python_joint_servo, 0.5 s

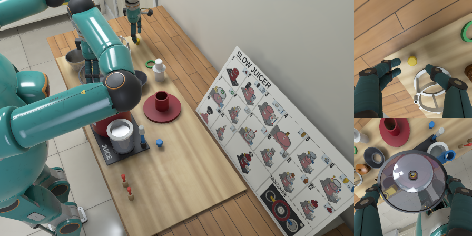R joints 103 38 -66 109 -79 96 35, 353 -5 262, 2 -1 -100, -51 -86 0, 126, tips 0 -76 145, 12 71 147, -12 71 146. L joints 81 46 -75 36 -88 80 -114, 615 376 65, 0 2 -100, -50 -87 -2, 51, tips 0 35 145, 12 -33 146, -12 -33 147. Torso joints 483. Base. Camera 217 -823 1007, 28 56 -78, 89 -45 0
right.servo_j([1.796, 0.671, -1.148, 1.909, -1.371, 1.684, 0.609])
right.gripper.move(0.126)
right.move_thumb(0.000, -0.076, 0.145)
right.move_index(0.012, 0.071, 0.147)
right.move_middle(-0.012, 0.071, 0.146)
left.servo_j([1.414, 0.794, -1.310, 0.620, -1.541, 1.396, -1.988])
left.gripper.move(0.051)
left.move_thumb(0.000, 0.035, 0.145)
left.move_index(0.012, -0.033, 0.146)
left.move_middle(-0.012, -0.033, 0.147)
torso.move(0.483)
base.move(0.000, 0.000, 0.000)

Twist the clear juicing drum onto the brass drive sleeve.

right.servo_j([1.765, 0.664, -1.171, 1.924, -1.408, 1.660, 0.615])
right.gripper.move(0.115)
right.move_thumb(0.000, -0.036, 0.152)
right.move_index(0.012, 0.042, 0.153)
right.move_middle(-0.012, 0.038, 0.151)
left.move_index(0.012, -0.034, 0.146)
left.move_middle(-0.012, -0.033, 0.146)
